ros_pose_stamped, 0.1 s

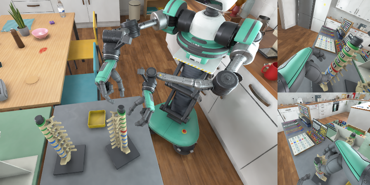R 702 -74 1162, 8 58 -81, 99 -13 0, 18, tips 15 24 124, 16 70 125, 6 44 73, -10 40 65, -22 39 59. L 650 -32 1005, 78 -26 -57, -33 -95 -1, 50, tips 16 -16 124, 24 -81 125, 6 -81 125, -10 -40 65, -21 -39 59. Base. Camera 983 212 1621, -56 -38 -74, -59 80 4
right_pose: {position: {x: 0.7025, y: -0.0739, z: 1.1616}, orientation: {x: -0.715, y: -0.627, z: -0.232, w: 0.204}}
right_gripper: {position: 0.0176}
right_thumb: {thumb_x: 0.0154, thumb_y: 0.0243, thumb_z: 0.1239}
right_index: {index_x: 0.0158, index_y: 0.0700, index_z: 0.1250}
right_middle: {middle_x: 0.0062, middle_y: 0.0436, middle_z: 0.0733}
right_ring: {ring_x: -0.0097, ring_y: 0.0402, ring_z: 0.0650}
right_little: {little_x: -0.0216, little_y: 0.0392, little_z: 0.0588}
left_pose: {position: {x: 0.6502, y: -0.0317, z: 1.0055}, orientation: {x: 0.874, y: -0.148, z: 0.458, w: 0.073}}
left_gripper: {position: 0.0504}
left_thumb: {thumb_x: 0.0156, thumb_y: -0.0159, thumb_z: 0.1241}
left_index: {index_x: 0.0237, index_y: -0.0811, index_z: 0.1251}
left_middle: {middle_x: 0.0063, middle_y: -0.0814, middle_z: 0.1248}
left_ring: {ring_x: -0.0098, ring_y: -0.0402, ring_z: 0.0653}
left_little: {little_x: -0.0212, little_y: -0.0390, little_z: 0.0591}
base: {forward: 0.0000, left: 0.0000, turn_left: 0.000}

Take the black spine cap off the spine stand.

right_pose: {position: {x: 0.7073, y: -0.0620, z: 1.1399}, orientation: {x: -0.721, y: -0.620, z: -0.234, w: 0.202}}
right_gripper: {position: 0.0222}
right_thumb: {thumb_x: 0.0149, thumb_y: 0.0210, thumb_z: 0.1243}
right_index: {index_x: 0.0152, index_y: 0.0728, index_z: 0.1254}
right_middle: {middle_x: 0.0062, middle_y: 0.0436, middle_z: 0.0745}
right_ring: {ring_x: -0.0102, ring_y: 0.0402, ring_z: 0.0663}
right_little: {little_x: -0.0205, little_y: 0.0392, little_z: 0.0597}
left_pose: {position: {x: 0.6808, y: -0.0387, z: 1.0091}, orientation: {x: 0.872, y: -0.156, z: 0.457, w: 0.077}}
left_gripper: {position: 0.0553}
left_thumb: {thumb_x: 0.0152, thumb_y: -0.0123, thumb_z: 0.1244}
left_index: {index_x: 0.0237, index_y: -0.0822, index_z: 0.1255}
left_middle: {middle_x: 0.0063, middle_y: -0.0813, middle_z: 0.1248}
left_ring: {ring_x: -0.0098, ring_y: -0.0402, ring_z: 0.0665}
left_little: {little_x: -0.0206, little_y: -0.0390, little_z: 0.0600}
base: {forward: 0.0001, left: -0.0001, turn_left: 0.000}
